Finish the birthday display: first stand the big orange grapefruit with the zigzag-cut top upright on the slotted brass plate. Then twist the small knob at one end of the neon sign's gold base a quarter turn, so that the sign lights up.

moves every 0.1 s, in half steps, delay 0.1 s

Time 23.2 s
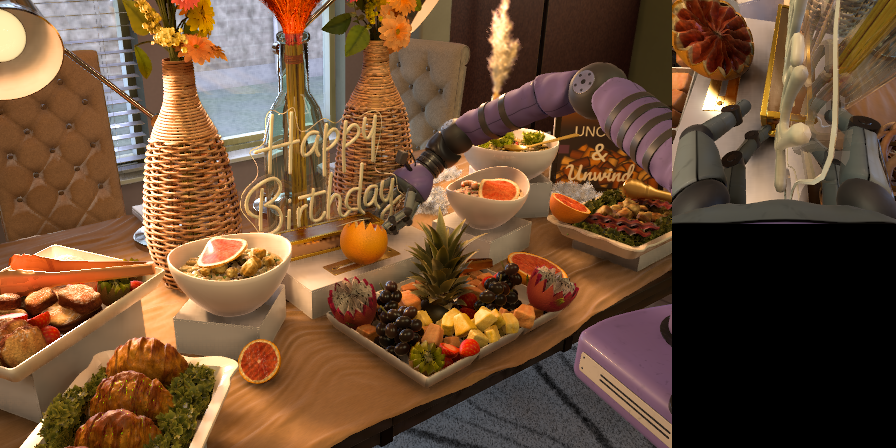C524 R518639569431563464444484581064t518456647i518536647m482507640r482478649e607566537

Rr500505499
Rm500509502r500491500
Rm500507499r500490500
Ri500499500m500506499r500489501
Rm500507499r500486502
Rm500509501r500486502
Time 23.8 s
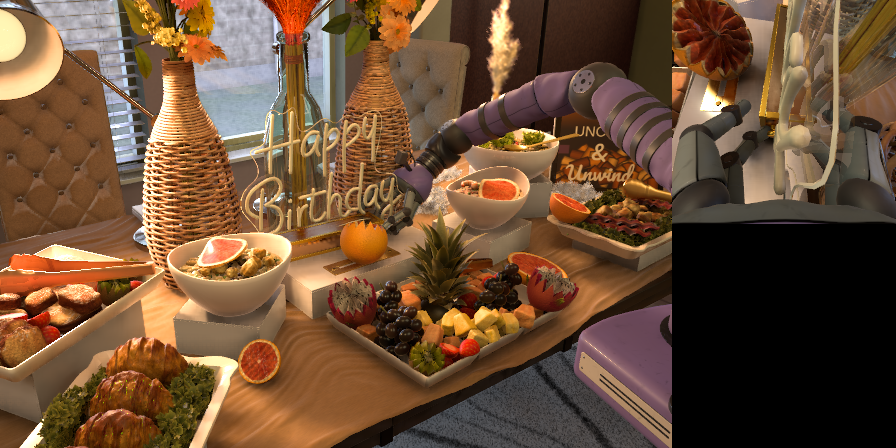C524 R518639569430563465444484581066t518456647i518537646m482513640r482476647e607566537

Rm500510502r500486502
Rm500511502r500486502
Rr500486502
hold
Rm500505501
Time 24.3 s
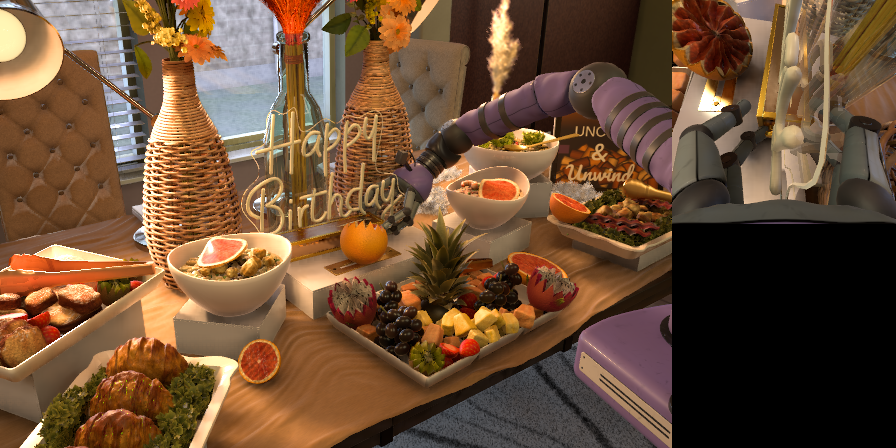C524 R518639569430562465444483581065t518456647i518536647m482525641r482474647e607565537

Rm500506501
Rm500506501
Rm500505500
Rm500502499r500488502
Rm500498499r500489502
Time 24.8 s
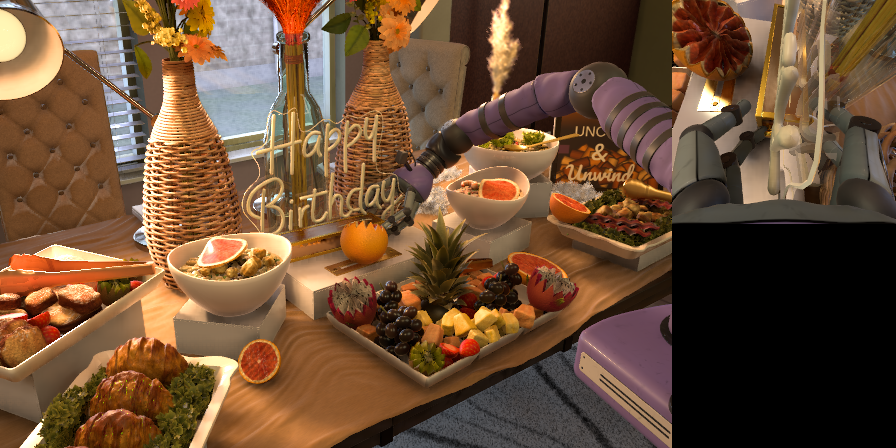C524 R518639569430562465444484581065t518456647i518536647m482532642r482473647e608565537

Rm500494498r500490502
Rm500493499r500491502
R498502501m500497500r500492502
R500496500m500500501r500493502
R501490497r500494502
R502486499r500495502
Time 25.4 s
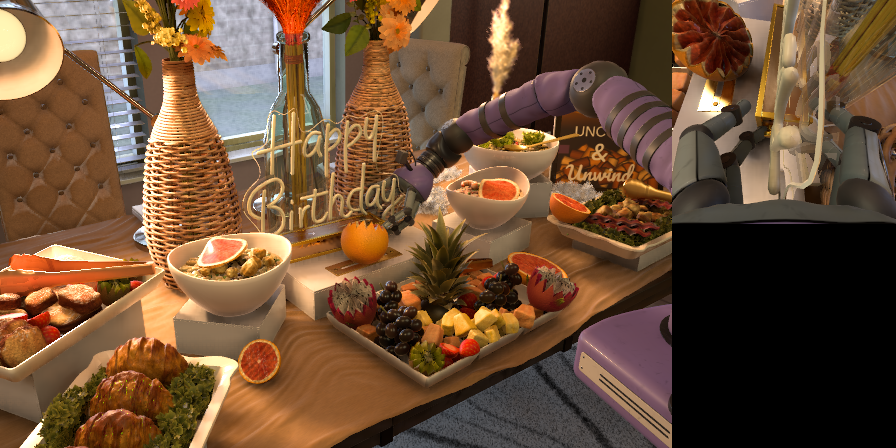C524 R518638569430563465444484581065t518456647i518536647m482527641r482472648e608564536

R500486500r500496502
R500490500m500500501r500497501
R498496501m500499502r500500499
Rm500497502r500500498
Rm500494502r500501498
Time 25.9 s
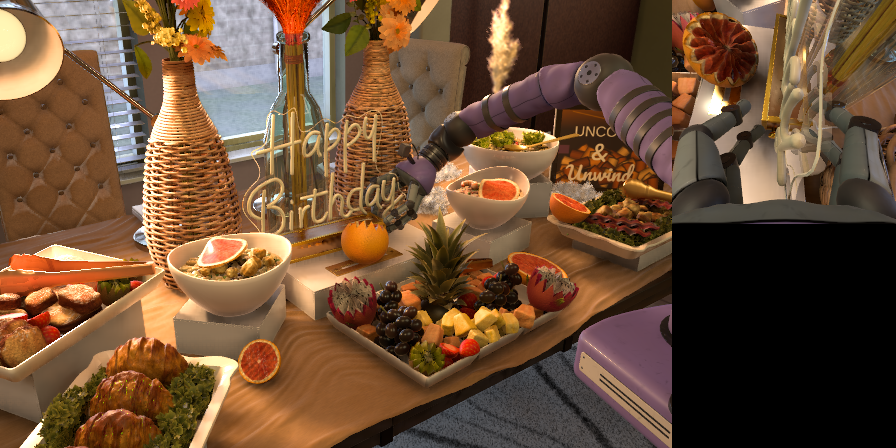C524 R519634568431563464444484581065t518456647i518536647m482527642r482467650e609561536

Rm500494502
Rm500494502
Rm500498502
R500504500m500504502
R503504497m500511501
